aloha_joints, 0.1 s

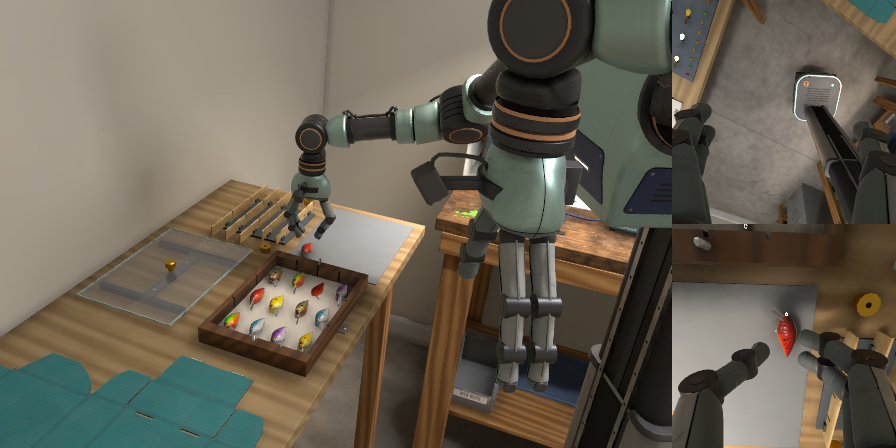R joints 2 45 71 46 -79 9, 400 -556 57, -1 1 -100, 92 -39 -1, 26, tips 0 -22 146, 12 21 147, -12 21 147. L joints 11 117 140 -63 78 -46, 314 325 461, 0 0 -100, 0 -100 0, 126, tips 0 75 145, 12 -74 147, -12 -74 147. Torso joints 934. Base. Camera 504 750 763, -11 -88 -46, -99 9 7
[0.200, 2.040, 2.439, -1.106, 1.360, -0.801, 1.00, 0.000, 0.075, 0.145, 0.012, -0.074, 0.147, -0.012, -0.074, 0.147, 0.035, 0.785, 1.238, 0.810, -1.377, 0.159, 0.20, 0.000, -0.022, 0.146, 0.012, 0.021, 0.147, -0.012, 0.021, 0.147, 0.934, 0.000, 0.000, 0.000]

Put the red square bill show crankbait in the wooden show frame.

[0.202, 2.036, 2.439, -1.108, 1.364, -0.800, 1.00, 0.000, 0.075, 0.145, 0.012, -0.074, 0.147, -0.012, -0.074, 0.147, 0.051, 0.756, 1.189, 0.776, -1.344, 0.133, 0.20, 0.000, -0.022, 0.146, 0.012, 0.021, 0.147, -0.012, 0.021, 0.147, 0.934, 0.000, 0.000, 0.000]
